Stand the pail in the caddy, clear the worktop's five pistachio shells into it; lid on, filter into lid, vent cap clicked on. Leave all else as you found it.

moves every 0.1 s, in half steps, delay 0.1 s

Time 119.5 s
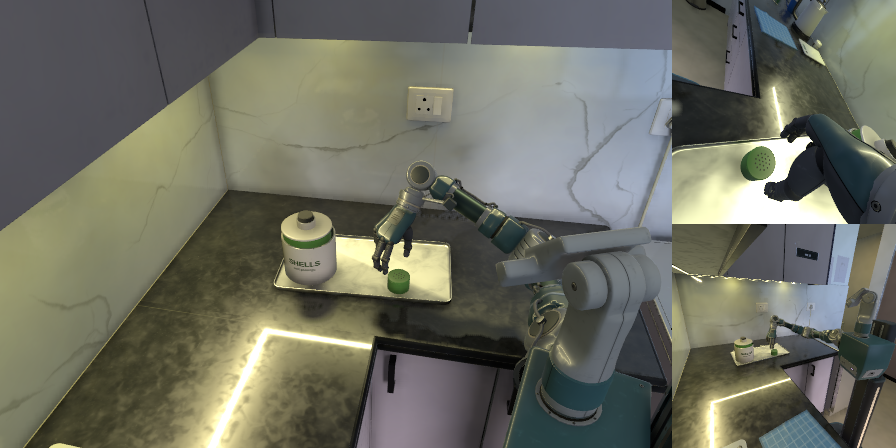C534 R530702497500600500425500434072t515503624i524590625m507590625r490540566l478539559e606680469

hold
hold
R500498498
hold
hold
hold
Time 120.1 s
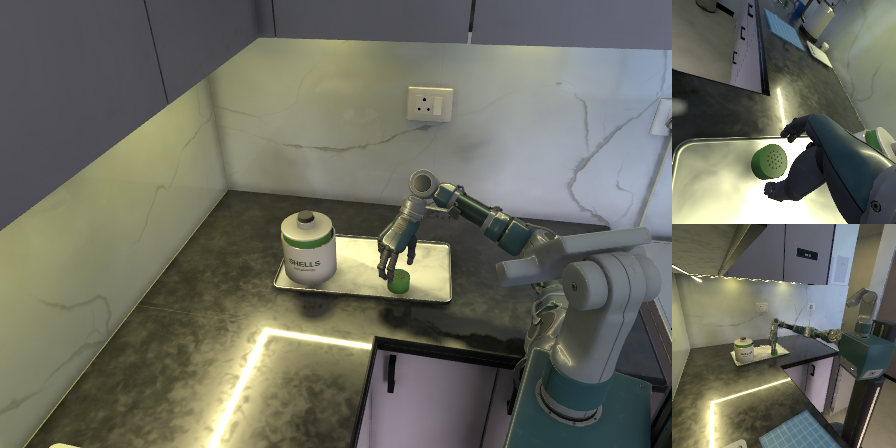C534 R533708496500600500428500431072t515503624i524590625m507590625r490540566l478539559e610680468

hold
R502514496
R502528496
R502532496
R502526496
R502516496
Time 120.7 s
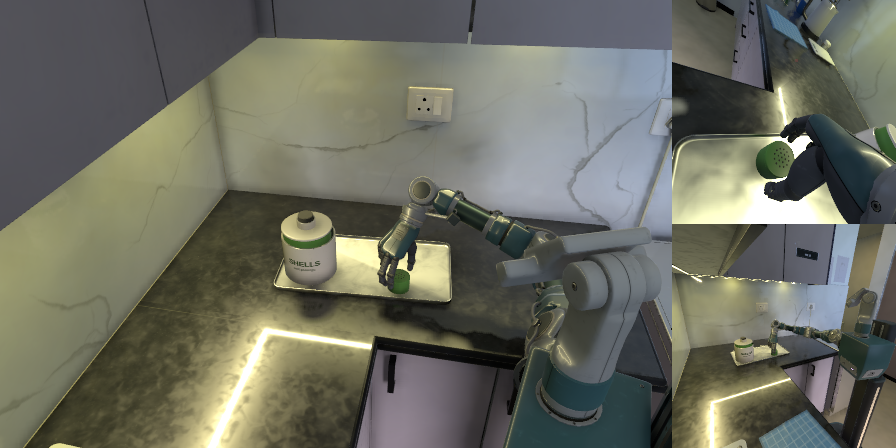C534 R533713495500600500428500431072t515503624i524590625m507590625r490540566l478539559e611680467

hold
hold
Rt500504500i500497500m500497500
Rt500509500i500492500m500492500
Rt500513500i500488500m500488500
Rt500512500i500488500m500488500
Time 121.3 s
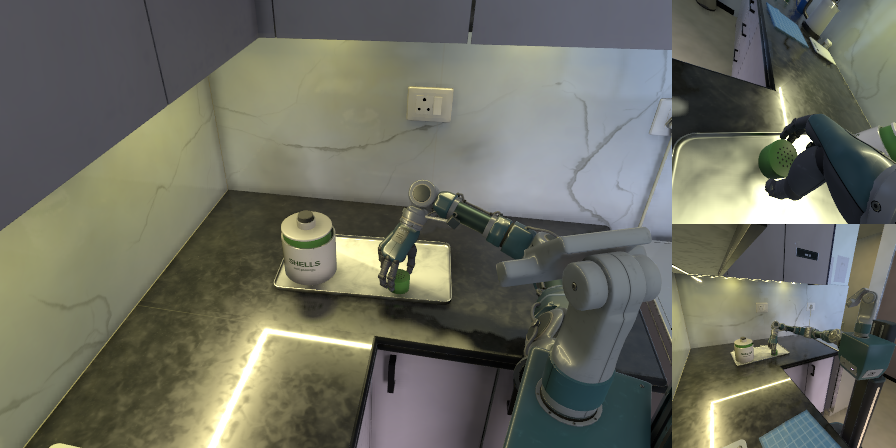C534 R533715495500600500428500431061t515509624i524584625m507585625r490540566l478539559e612681467

Rt500511500i500490500m500489500
Rt500514498i499495499m500494498r500500499l501500499
Rt502532493i498488498m499488496r500500497l501500497
Rt504546485i498481496m499481493
Rt504543486i498479496r500500497l501500497
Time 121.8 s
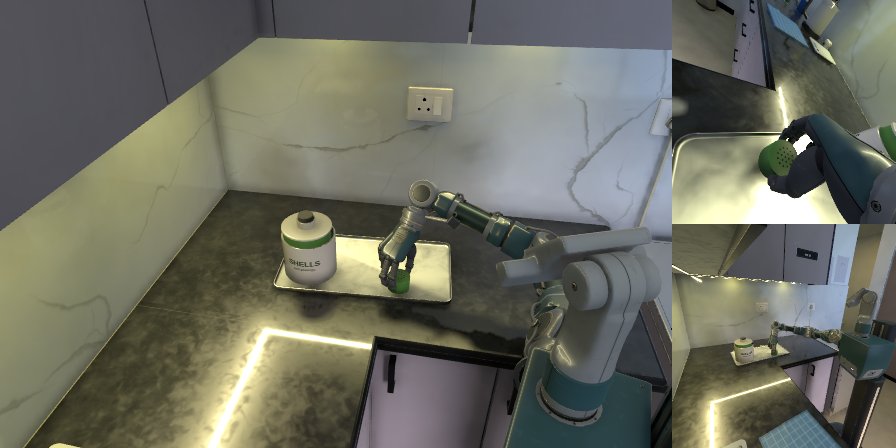C534 R533715495500600500428500431049t515515624i524579625m506580625r490540564l479539558e612681467

Rt504545484i498475494m500476492r500500497l501501497
hold
Rr500500497l500500498
Rt504544485r500500497l500500498
R500494498t504541486i497478495m499478493l500500498
R494474500t504540487r500501498l500501498
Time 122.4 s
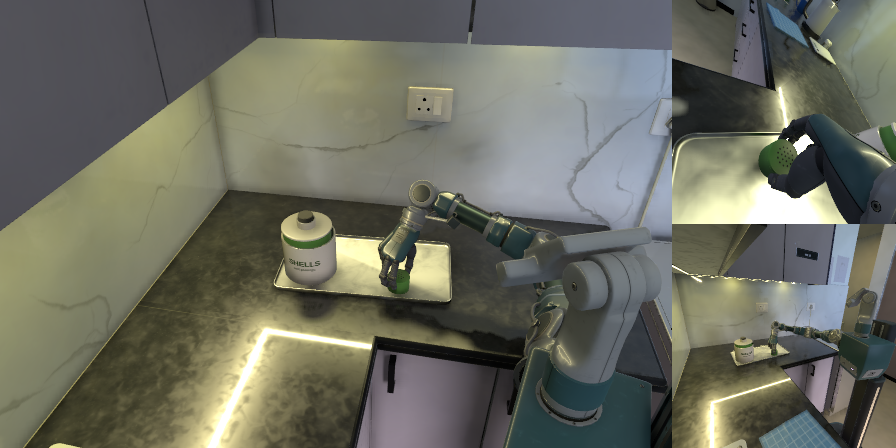C534 R533715495500600500428500431048t515516624i525578625m506579625r490540559l479540554e612681467

R486450502500504500500t504538488i497479496m500479494r500501498
R472426506500514500500t503537489i498480496m500480495l500501499
R458414512500524500500r499501499l500501499
R450414516500530500500t503536489
R446418516500534500500m500481494r499501499
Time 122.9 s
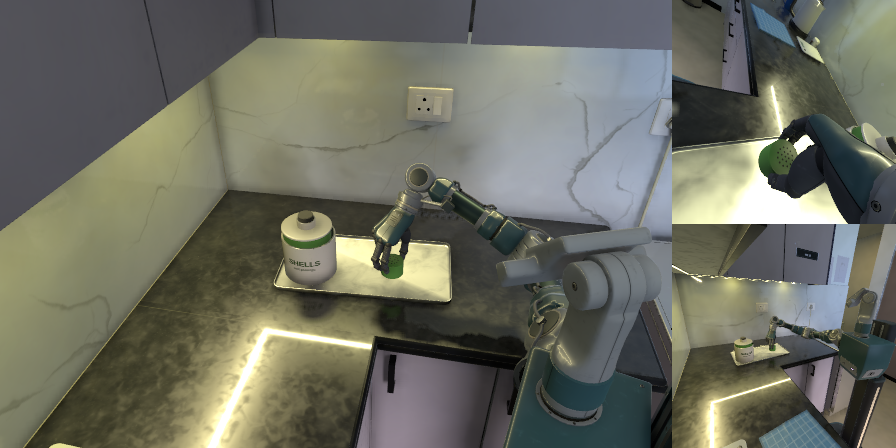C534 R528701497500600500422500438048t515515624i524578625m505579625r490541557l478541551e604681469

R448422516500536500500t503536490i498481496r500502499
R450426514502538500500
R452432514502538500500
R454432514502536500500
R454434514500536500500t502537489i498480496
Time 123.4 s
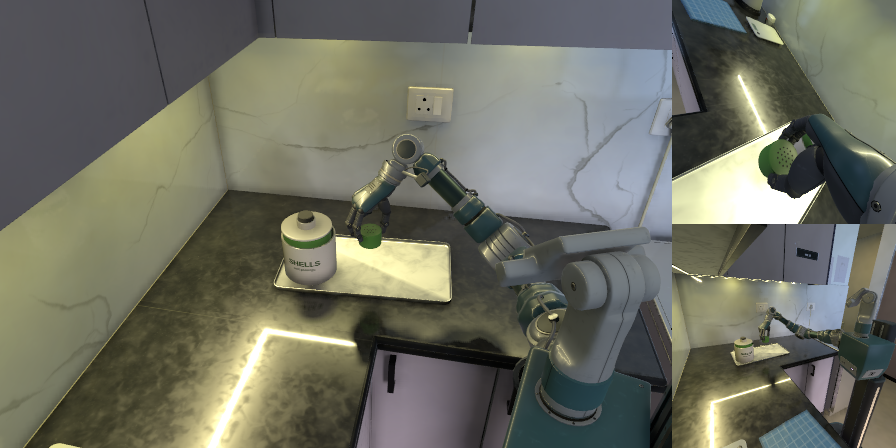C534 R514681502501600500406501466049t516515624i524578625m505579625r490543556l478541551e589676472

R450436514500536502500
R446440516502536502500
R442446518502536500500t503538488m501480494
R430466522502536500500
R418490526502536500500
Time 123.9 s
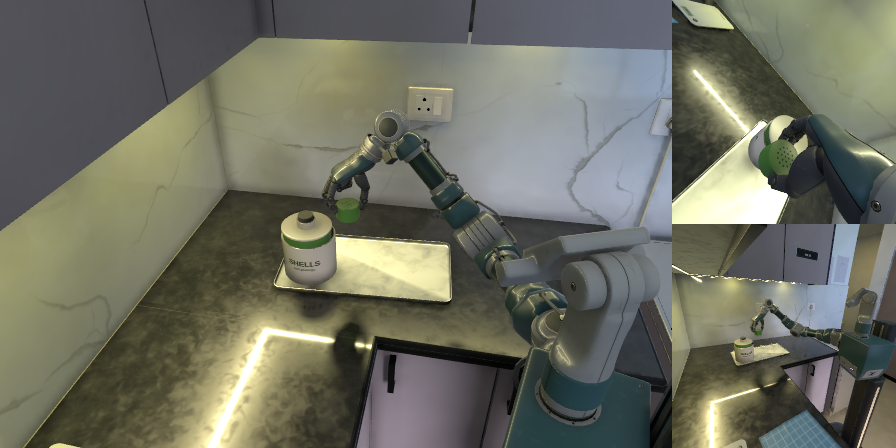C534 R501666507500600499400500495048t515515624i524578625m506579625r490543556l478541551e573667472

R412512528502534500500
R412522528502530500500
R428524522502522502500
R446520516502512502500
R474512508
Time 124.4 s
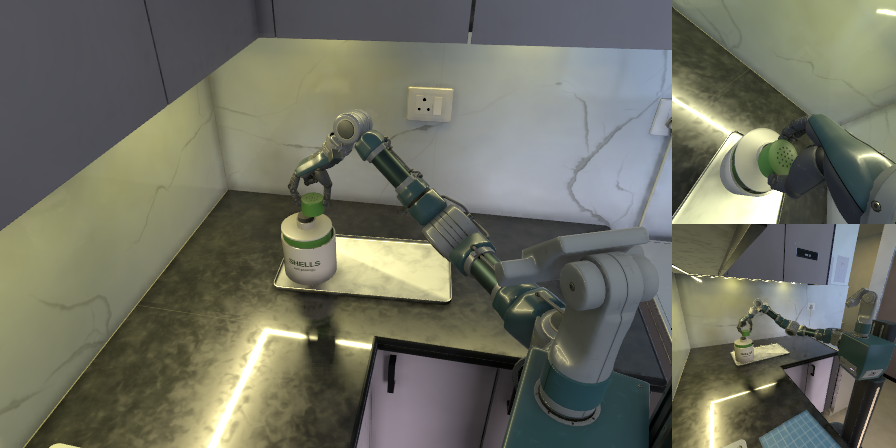C534 R478667515501600499404501526049t515515624i525578625m507579625r490543556l478541551e556661467

R492504500
R502500498502500500500
R502498496
hold
hold
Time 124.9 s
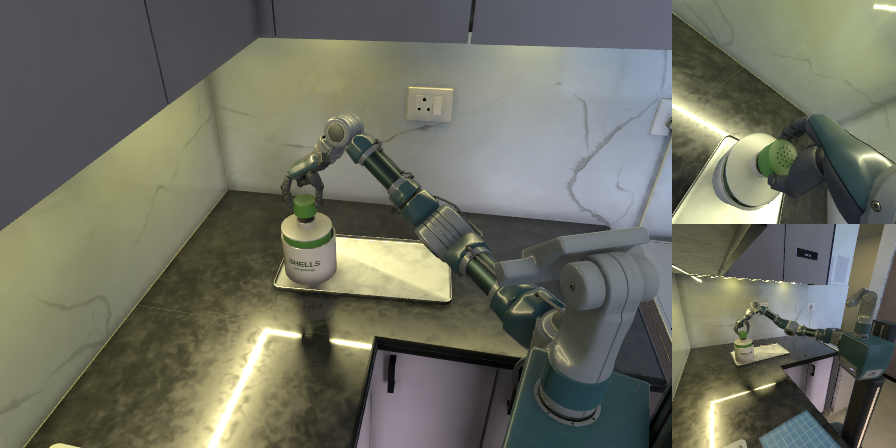C534 R474669517501600500404501528049t515515624i525578625m507579625r490543556l478541551e553660466

hold
hold
R500502494
R500504492
R500508492
R502510496
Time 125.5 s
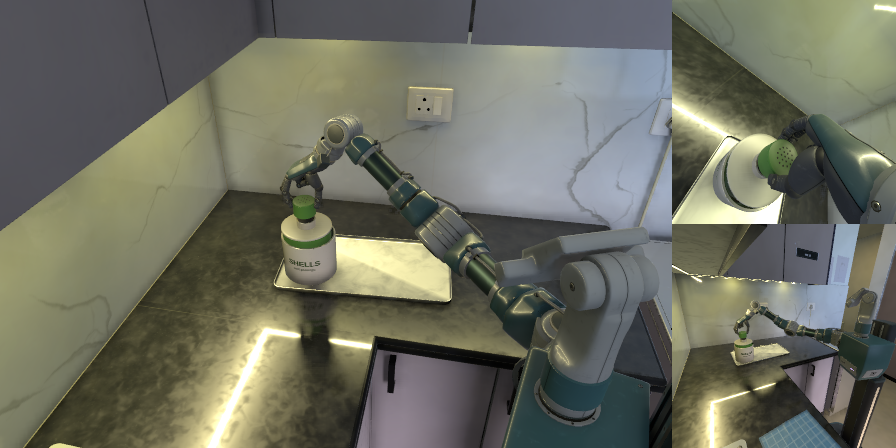C534 R474669516501600500404500528049t515515624i525578625m507579625r490543556l478541551e553660466

R502510496
R502510496e506504504
R502510496
R504510498
R502510496t504538489i497480496
